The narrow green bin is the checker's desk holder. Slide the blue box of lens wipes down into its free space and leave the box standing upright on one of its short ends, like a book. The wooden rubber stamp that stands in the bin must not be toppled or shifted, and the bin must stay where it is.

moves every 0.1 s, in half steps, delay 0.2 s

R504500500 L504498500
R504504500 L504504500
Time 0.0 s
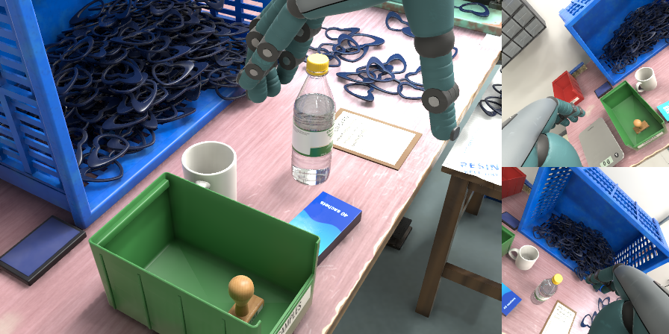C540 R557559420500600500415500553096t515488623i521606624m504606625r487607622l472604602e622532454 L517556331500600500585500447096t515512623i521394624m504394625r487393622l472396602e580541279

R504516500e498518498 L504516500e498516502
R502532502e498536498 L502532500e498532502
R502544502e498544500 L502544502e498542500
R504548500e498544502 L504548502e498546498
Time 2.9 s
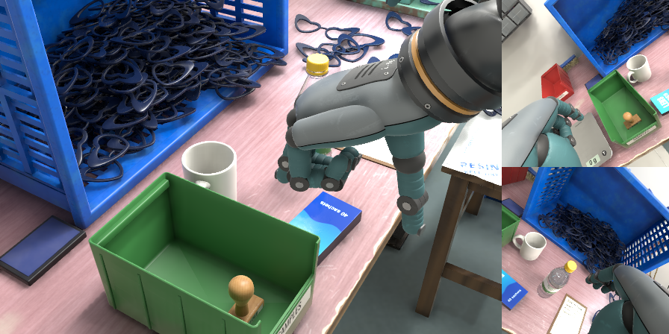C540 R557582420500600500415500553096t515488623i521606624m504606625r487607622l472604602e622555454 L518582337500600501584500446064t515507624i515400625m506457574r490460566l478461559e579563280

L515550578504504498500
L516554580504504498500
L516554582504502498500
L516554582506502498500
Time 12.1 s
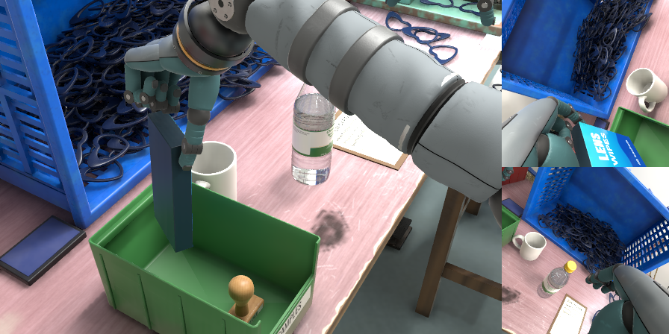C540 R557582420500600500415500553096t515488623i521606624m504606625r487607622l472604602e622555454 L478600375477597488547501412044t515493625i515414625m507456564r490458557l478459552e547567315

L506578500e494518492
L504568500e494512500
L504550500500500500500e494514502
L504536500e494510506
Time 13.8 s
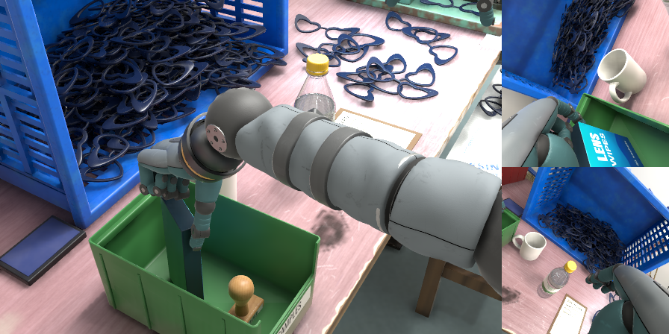C540 R557582420500600500415500553096t515488623i521606624m504606625r487607622l472604602e622555454 L479626375481598491547501412047t514496624i515412626m507456563r490458557l478458551e546572313

L504482500t501508500i500492500m500501506r500502503
L506472502t501506500i500493500m500502507r500502506l500501503
L508456502m500501507l501502506
L508440502m500499505r500500504
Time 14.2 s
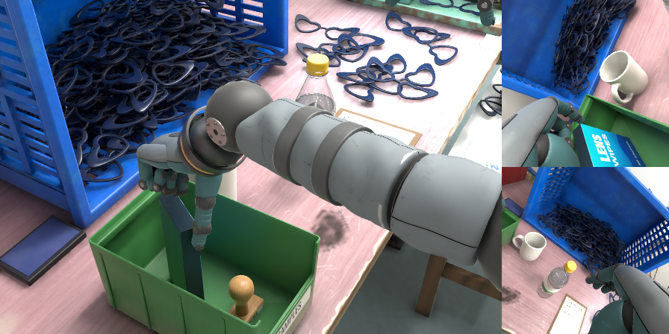C540 R557582420500600500415500553096t515488623i521606624m504606625r487607622l472604602e622555454 L479623375480598491547501412058t515503624i515403626m507457568r490460560l478459553e547571313

L510426504m500499504r500499503l500500503
L512416506r500500502l500500502
L512416504r500500502
L514426504
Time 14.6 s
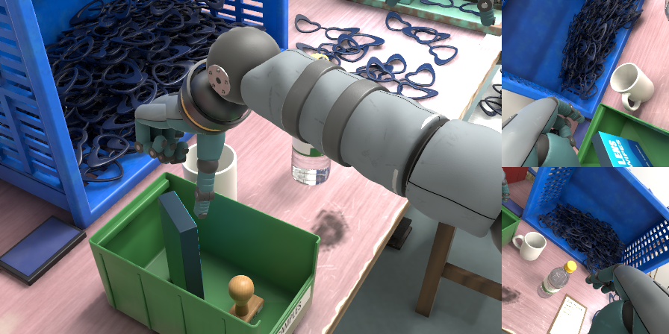C540 R557582420500600500415500553096t515488623i521606624m504606625r487607622l472604602e622555454 L480607376480598491547502412060t515504624i515402626m507457574r490459565l478460558e549565314

L512442504
L510456502
L506476502
hold
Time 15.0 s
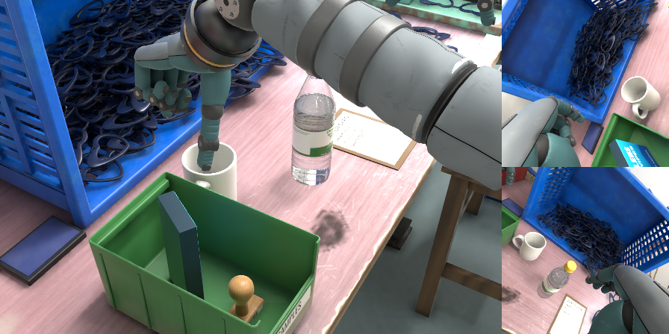C540 R557582420500600500415500553096t515488623i521606624m504606625r487607622l472604602e622555454 L482594377480598491547501412060t515504624i515402626m507457574r490460566l478461559e550561317

hold
hold
hold
hold
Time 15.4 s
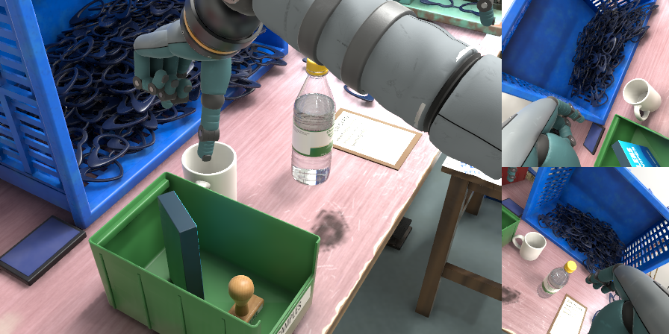C540 R557582420500600500415500553096t515488623i521606624m504606625r487607622l472604602e622555454 L482593377480598491547501412060t515504624i515402626m507457574r490460566l478461559e550560318

hold
hold
hold
hold
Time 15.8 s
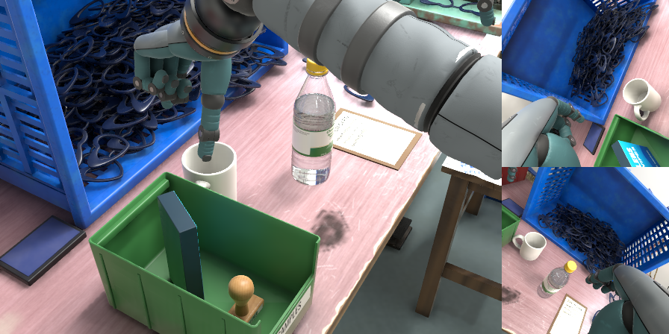C540 R557582420500600500415500553096t515488623i521606624m504606625r487607622l472604602e622555454 L482593377480598491547501412060t515504624i515402626m507457574r490460566l478461559e550560318

hold
hold
hold
hold
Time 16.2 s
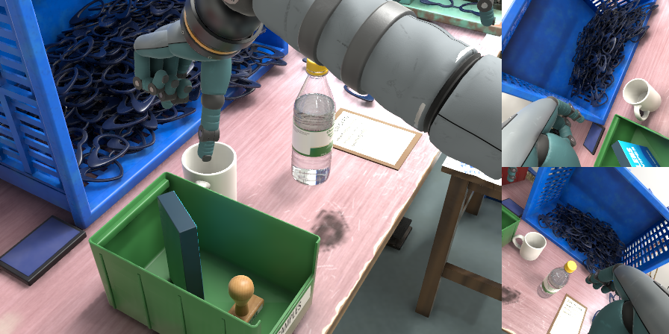C540 R557582420500600500415500553096t515488623i521606624m504606625r487607622l472604602e622555454 L482593377480598491547501412060t515504624i515402626m507457574r490460566l478461559e550560318

done
